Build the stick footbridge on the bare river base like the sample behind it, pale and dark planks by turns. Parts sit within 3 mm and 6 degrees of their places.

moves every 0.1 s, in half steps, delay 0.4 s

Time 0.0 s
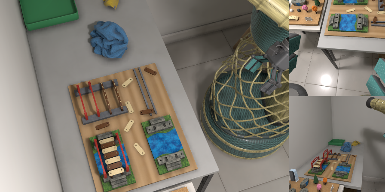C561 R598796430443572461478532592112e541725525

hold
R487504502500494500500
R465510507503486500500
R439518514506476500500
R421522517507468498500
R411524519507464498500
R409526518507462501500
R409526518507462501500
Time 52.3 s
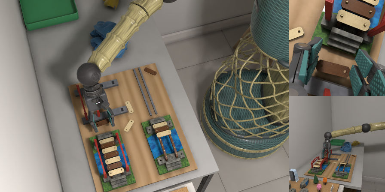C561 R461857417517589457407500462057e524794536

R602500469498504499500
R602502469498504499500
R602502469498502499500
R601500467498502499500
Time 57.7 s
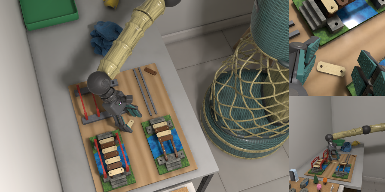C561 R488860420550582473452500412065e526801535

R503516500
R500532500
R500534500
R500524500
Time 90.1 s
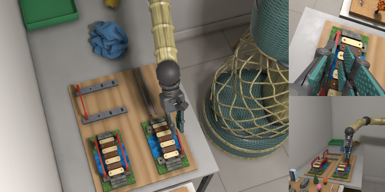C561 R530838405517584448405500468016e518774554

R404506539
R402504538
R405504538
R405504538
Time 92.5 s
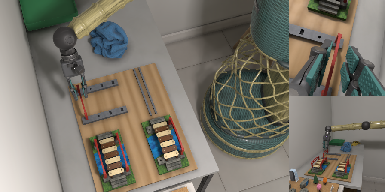C561 R438843442517583448405500469026e519790550

R500518500
R500510500
hold
R501500498
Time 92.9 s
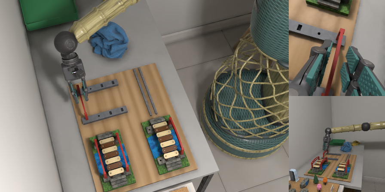C561 R438851442517583448405500469026e520794549

hold
R501500498500500500474
hold
hold
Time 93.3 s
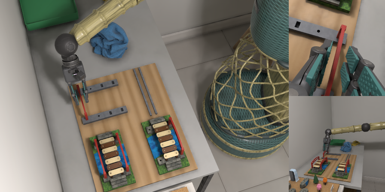C561 R438854442517584448405500469026e520795548

hold
hold
hold
R500478500
R500454500
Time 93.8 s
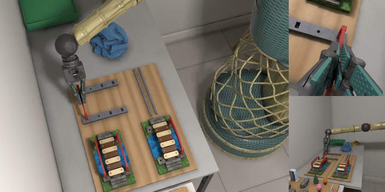C561 R438854442517584448405500469005e521795548

R502426501
R508412496
R531418482
R558436465
R576460454
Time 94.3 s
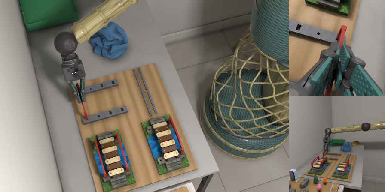C561 R438851442517583448405500469005e520793549

R584478450e495480527
R591494446
R589498447
R589500447
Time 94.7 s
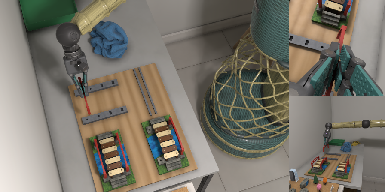C561 R444832438517584448405500469005e518784555

R589502447
R589502447
R588500446
R588500446
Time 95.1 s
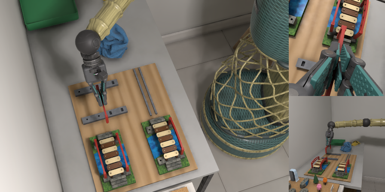C561 R461829428517584448405500469005e517780558

R589500447
R588506449
R584514450
R573528457
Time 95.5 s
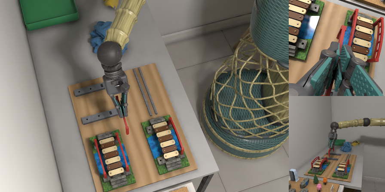C561 R480830416517584448405500469005e518779556

R561542462
R542550475
R524552487
R510544495
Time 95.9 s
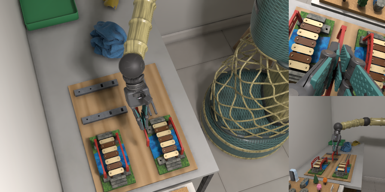C561 R502831403517584448405500469005e519777550

R504530498
R500514500
hold
hold
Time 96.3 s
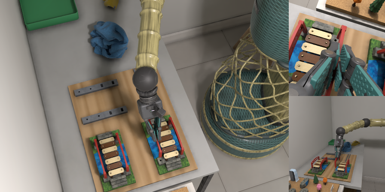C561 R511840398517584448405500469005e520781545

hold
R503502500
R504504498500500503500
R504504498
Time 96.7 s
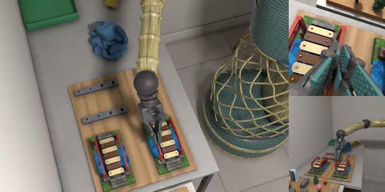C561 R512846397517583448405500469005e520784545

R501504498
R500506500
R499508502
R500512500
R500514500
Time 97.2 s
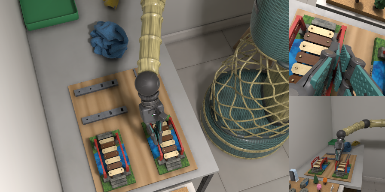C561 R512847397516584448405499469005e521783545

hold
R500502500
hold
hold
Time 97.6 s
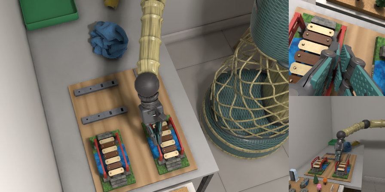C561 R512849397516584448405499469005e521784545

R502500501500500500510
hold
R500500500
hold
hold
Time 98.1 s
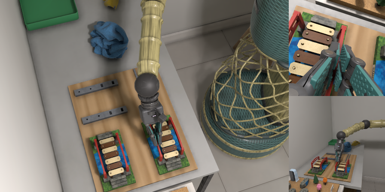C561 R512850397516584448405499469005e521785545

hold
R500480500
R500460500500500500540
R499444507500500500540
R497436513500500500540
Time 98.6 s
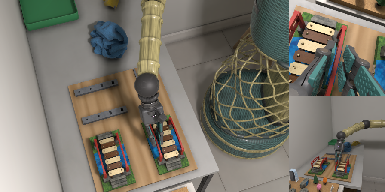C561 R512850397516584448405499469016e521785545

R493430520500500500540e495452522
R492430525500500500540
R495440525500498500540
R495452522500498500519
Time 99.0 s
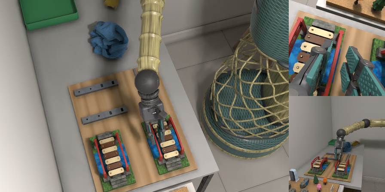C561 R512842398516584448405499469037e520781546

R494464513
R498478509
R499488504
hold
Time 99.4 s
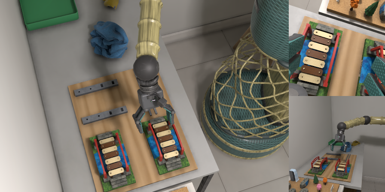C561 R511828402516584448405498469110e519772551

R500500500
hold
hold
hold
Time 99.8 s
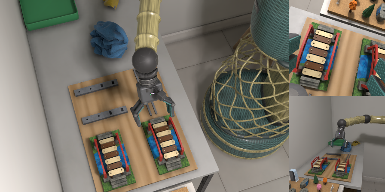C561 R510822405516584448405498468112e519769553

hold
hold
hold
hold
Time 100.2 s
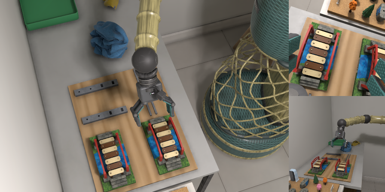C561 R510822405516584448405498468112e519769553

hold
hold
hold
hold
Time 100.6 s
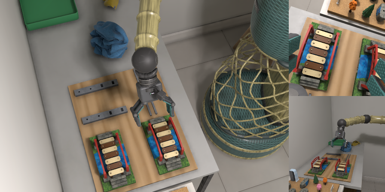C561 R510822405516584448405498468112e519769553

done
